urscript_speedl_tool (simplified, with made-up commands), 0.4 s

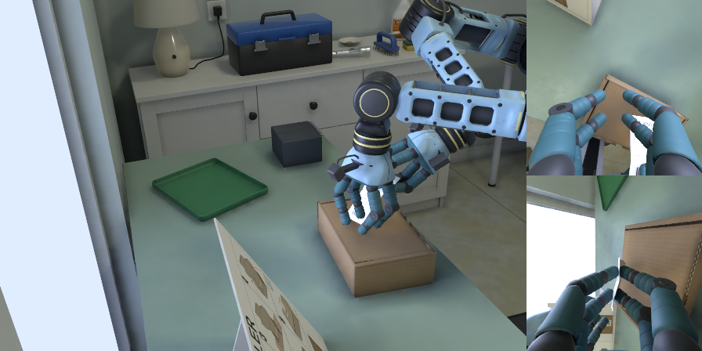R 193 505 925, -85 53 -5, 51 84 19, 0, tips 19 -1 129, 19 13 129, -19 5 131, -19 -7 131. L 139 514 806, -9 100 -2, -62 -4 78, 22, tips 19 19 131, 19 -19 131, -19 -19 131, -19 19 131. Base. Camera 661, -3 46 89, 100 6 0

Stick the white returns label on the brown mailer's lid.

right: speedl(in_tool([-0.006, 0.000, 0.020, 0.08, 0.45, -0.33]), a=5)
right: rq_move(255)
right: set_thumb([0.000, 0.000, 0.000])
right: set_index([0.000, 0.000, 0.000])
right: set_middle([0.000, 0.000, 0.000])
right: set_ring([0.000, 0.000, 0.000])
left: speedl(in_tool([0.001, -0.006, -0.003, -0.01, -0.01, 0.83]), a=5)
left: rq_move(206)
left: set_thumb([0.000, 0.000, 0.000])
left: set_index([0.000, 0.000, 0.000])
left: set_middle([0.000, 0.000, 0.000])
left: set_ring([0.000, 0.000, 0.000])
set_base([0.000, 0.000, 0.000])
